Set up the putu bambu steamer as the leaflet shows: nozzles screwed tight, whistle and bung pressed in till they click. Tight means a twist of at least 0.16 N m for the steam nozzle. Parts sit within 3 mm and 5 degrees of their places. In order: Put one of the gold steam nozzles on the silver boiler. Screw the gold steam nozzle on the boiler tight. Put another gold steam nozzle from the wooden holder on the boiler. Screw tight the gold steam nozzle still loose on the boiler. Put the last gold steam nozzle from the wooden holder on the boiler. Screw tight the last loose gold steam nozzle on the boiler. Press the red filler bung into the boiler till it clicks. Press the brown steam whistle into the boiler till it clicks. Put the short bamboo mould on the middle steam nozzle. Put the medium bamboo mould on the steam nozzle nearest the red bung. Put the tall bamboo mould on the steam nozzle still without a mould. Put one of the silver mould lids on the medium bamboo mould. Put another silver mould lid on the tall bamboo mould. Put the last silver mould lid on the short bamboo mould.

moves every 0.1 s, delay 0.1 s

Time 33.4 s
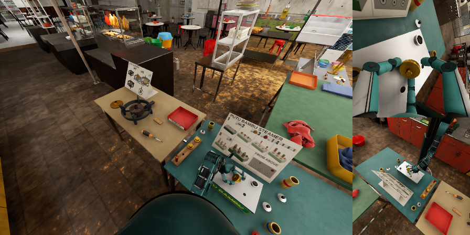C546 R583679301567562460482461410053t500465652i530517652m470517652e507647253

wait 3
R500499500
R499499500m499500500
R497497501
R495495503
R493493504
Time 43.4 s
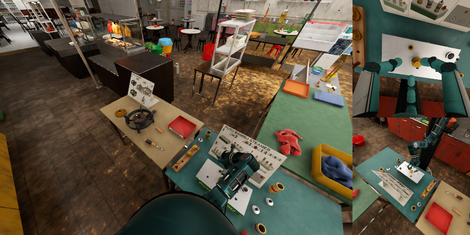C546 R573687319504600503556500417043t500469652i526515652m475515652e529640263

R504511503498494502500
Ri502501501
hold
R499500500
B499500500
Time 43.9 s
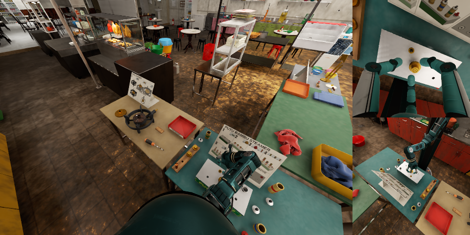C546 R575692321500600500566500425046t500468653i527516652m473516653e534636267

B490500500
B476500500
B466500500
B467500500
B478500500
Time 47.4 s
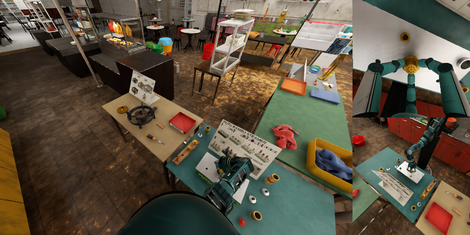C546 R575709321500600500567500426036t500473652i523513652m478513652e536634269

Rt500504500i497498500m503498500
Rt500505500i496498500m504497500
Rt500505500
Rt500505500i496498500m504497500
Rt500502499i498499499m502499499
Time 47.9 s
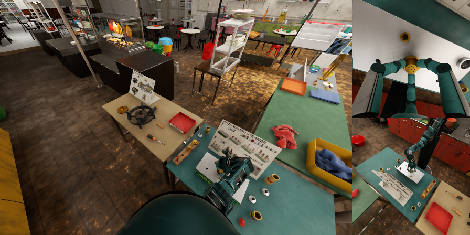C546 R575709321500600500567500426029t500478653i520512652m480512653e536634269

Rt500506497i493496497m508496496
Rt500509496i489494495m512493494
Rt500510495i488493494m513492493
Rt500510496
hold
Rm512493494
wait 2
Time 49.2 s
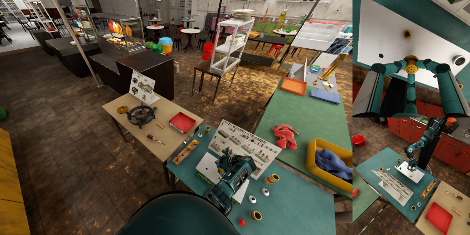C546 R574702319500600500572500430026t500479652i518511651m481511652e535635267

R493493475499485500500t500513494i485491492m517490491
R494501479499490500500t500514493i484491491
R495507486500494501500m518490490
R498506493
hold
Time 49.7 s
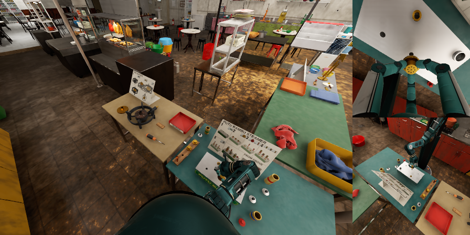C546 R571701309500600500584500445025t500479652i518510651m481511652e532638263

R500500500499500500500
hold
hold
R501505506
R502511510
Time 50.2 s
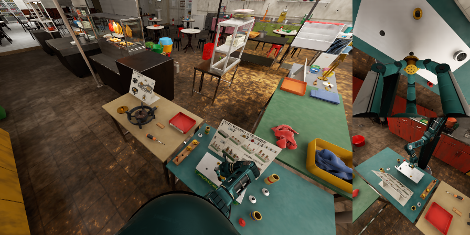C546 R571702309500600500584500445025t500479652i518510651m481511652e532638262

R501513508
R500512503
R500509500
R500505500
R500503500
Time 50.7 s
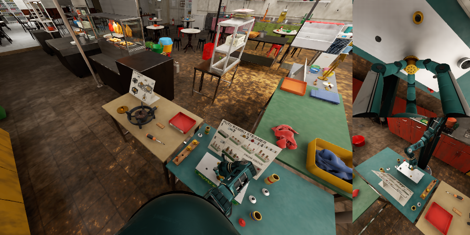C546 R572708312500600499584500445025t500479652i518510651m481511652e534636265

R500503500
R500504500
R500503500
hold
hold
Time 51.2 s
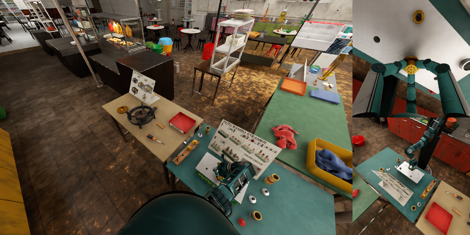C546 R572710312500600500584500445025t500479652i518510651m481511652e535636265

hold
R500500501500522500500
R500500501500543500500
R500500501501551499500
R500500501501552499500
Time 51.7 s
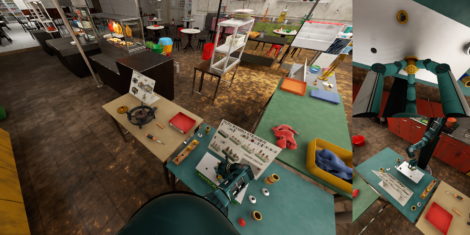C546 R572710312500600499556500417025t500479651i518510651m481511652e530639262

R500500501500552500500
R500500501500552500500
R499500501500551499500
R499500501501548499500
R500500501501531499500
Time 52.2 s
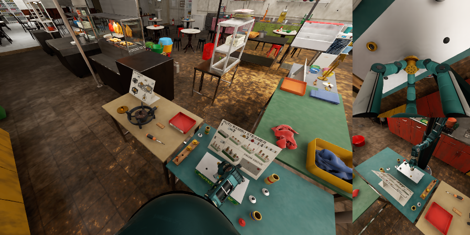C546 R572710312499600499465499406025t500480651i518510651m481511652e516646254

hold
R500500501500502500500
hold
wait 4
R500500501500499500500t500512495i485492493m516490492
R500500501499494500500t500505498i493496497m507495497
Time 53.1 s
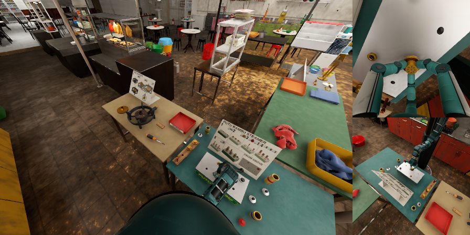C546 R572710312500600501448500415025t500480651i518510651m481511652e514646253

R500501502497476501500t500499500i500500501m500500501
R500501503494458502500i501500500m499500500
R499502504489447501500t500498500i501501500m499501500
R498503505485443500500t500498500i501501499m498501499
R496503506483443497500t500496500i503501499m497502499
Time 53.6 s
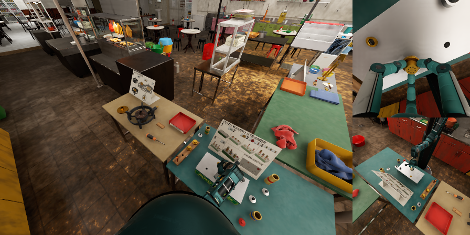C546 R572710313501600491496491400029t500478652i520512652m480512652e521644258

R493503504483443494500t500493501i504502500m496502500
R493502499489443494500t500492501m497502500
R495500496496444498500t500495501
R497500494499445501500t500499500
R499500494500445501500
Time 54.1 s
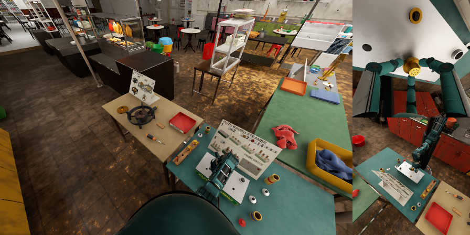C546 R570711313527595483580468450042t500470652i524514652m475515652e524640266

R500500495500444500500t500501500
R500500496499444500500m501500500
R501500496499445500500
R503500496500445500500
R504500496500445500500
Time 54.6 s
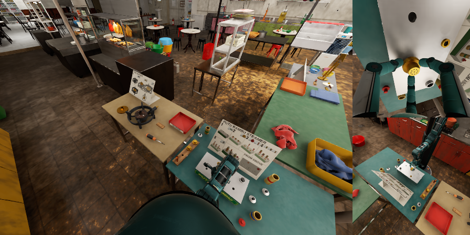C546 R570711311528595514585468543042t500471652i525514652m474515652e523641264

R504500497499444500500
R504500499499444500500
R505500500499444500500
R505500500500445500500
R504500501500445500500
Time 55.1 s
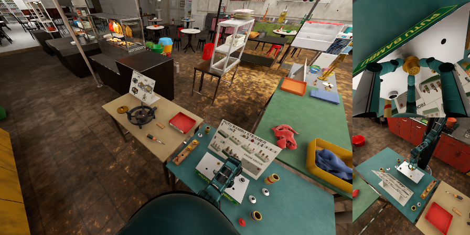C546 R572711310502595531507469595041t500471652i525514652m475515652e524641264

R504499502500444499500
R503499503500444499500
R503500504500445500500
R502500505500445500500
R501500505500445499500
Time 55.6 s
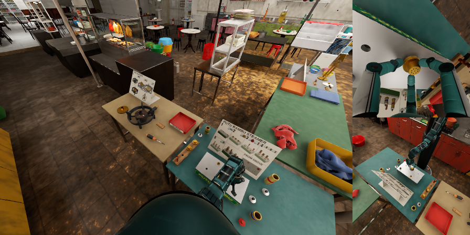C546 R574711311474595518422468555041t500471652i525514652m475515652e527639266

R500500505500445499500
R499500505500445500500
R499500504501447500500
R500500503501465499500
hold
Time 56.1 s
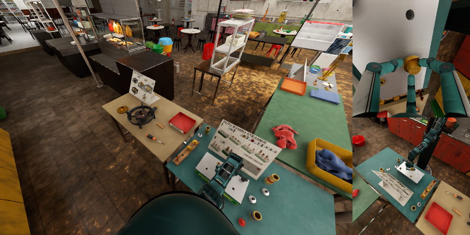C546 R573711313471595488413468463041t500471652i525514652m475515652e528638269

R500500499500498500500
R500500499
hold
Rt500502500i499499500m501499500
R500500500500501500500t500505500i497498500m504498500
R500500500500502500500
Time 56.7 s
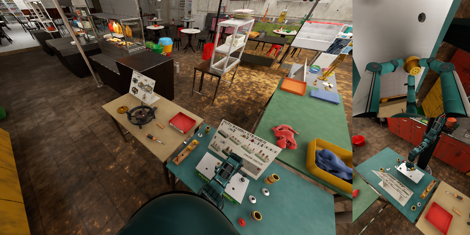C546 R574711313473595485418469453041t500471652i525514652m475514652e528638269

R500500499500503500500t500504500i497498500m504498500
R500500499500507500500t500501500i498499500m501499500
R500500497500525500500t500504498i494497498m505497498
R500500495500546500500t500505498i492496497m507496497
R500500494500557500500t500506498m507496497
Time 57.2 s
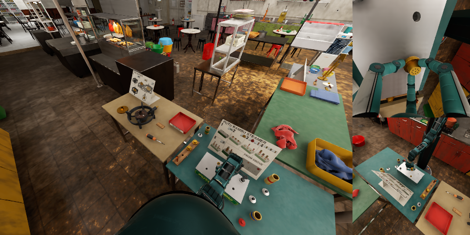C546 R574711313471595490410469468034t500475652i523513652m479512652e528638268

R498500494500559500500t500507497i491495496m507496497
R497500495500560500500t500507497i490494495m508495496
R496500496499560500500t500508497i489493495m509495496
R495500497499559501500t500508497
R494500498500559501500
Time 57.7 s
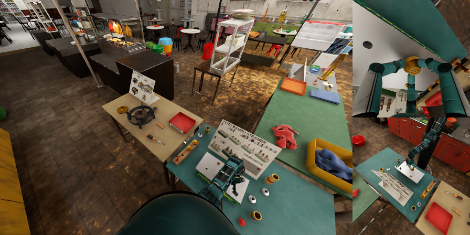C546 R573711311478595521430469564032t500476652i522513652m480512652e526640266

R493500500500559500500
R493500501500559500500
R493500503500559501500
R494500504500559501500
R495500506500559501500
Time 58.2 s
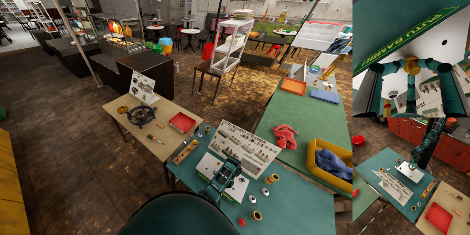C546 R571711310509595530525469592032t500476652i522513652m480512652e523641264

R496500507501559500500
R497500507501559500500
R498500508501560500500
R500500508501560500500
R501500508501559500500
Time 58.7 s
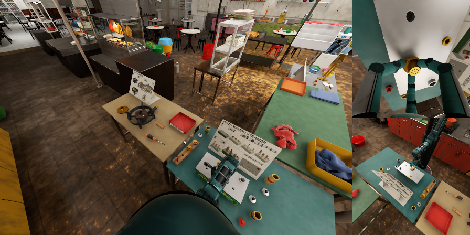C546 R570711312531595505593469519032t500476652i522513652m480512652e523641265

R503500508501559500500
R504500507501560500500
R505500506501560500500
R506500504501559500500
R507500503501559499500
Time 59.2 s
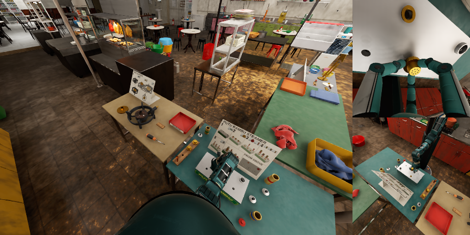C546 R571711314519595475559469425032t500477652i522513652m480512652e526639268

R507500501500559499500
R507500500500559499500
R506500499500557500500
R504500499501537499500
R501500500501514499500
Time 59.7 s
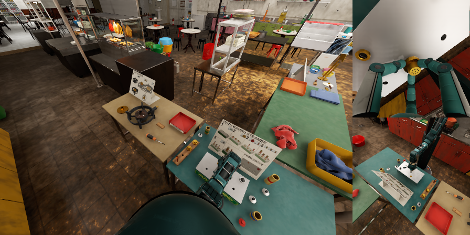C546 R573711314486595471461468414031t500477652i522512652m480512652e528637269

hold
hold
R500500501499498500500t500506498i492494497m508495497
R500500500499497500500t500502499i497498499m503498499
R499500501500492500500t500499500i501500500m499500500
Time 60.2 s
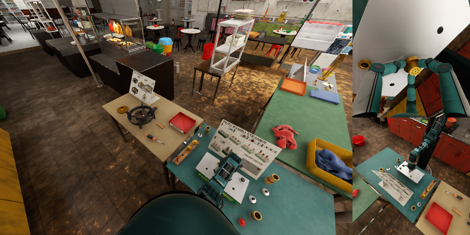C546 R573711314484595474451469419031t500477652i522513652m480512652e528638269

R498500501500483500500m499501500
R496500500500466500500t500498500i501501500m498501500
R495500500500451500500t500497500i502501500m498501500
R494501499500443501500
R494500499500441501500i501500500
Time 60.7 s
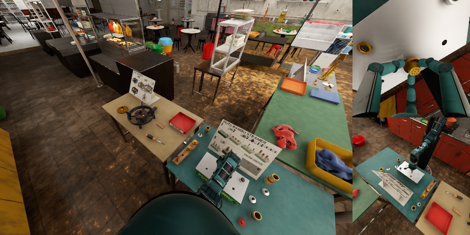C546 R572711314498595469493469405036t500475652i524514652m477513652e527638269

R495500498500441500500t500499500
R496500497500441500500t500498500m499501500
R496500496500441500500t500498501i501500500
R497500495500442500500
R499500495499442500500
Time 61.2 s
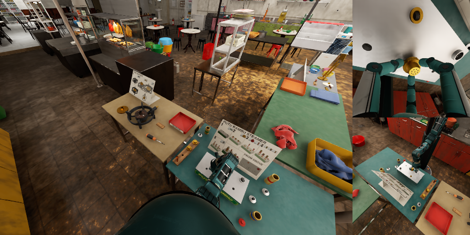C546 R570711313527595484581469451040t500472652i525514652m476514652e524640266

R501500495499441500500
R501500495499441501500m499500500
R502500495499442501500
R503500496500442500500
R504500497500441500500
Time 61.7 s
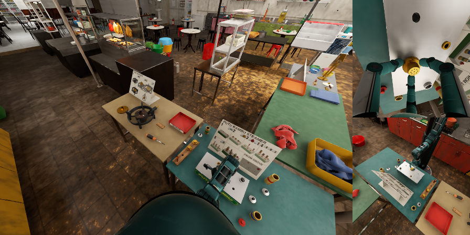C546 R570711311527595516582469549041t500471653i525515652m475514652e523641264

R504500498500441500500
R505500499500441500500
R505500499499442499500
R505500501500442499500
R504500502500441500500
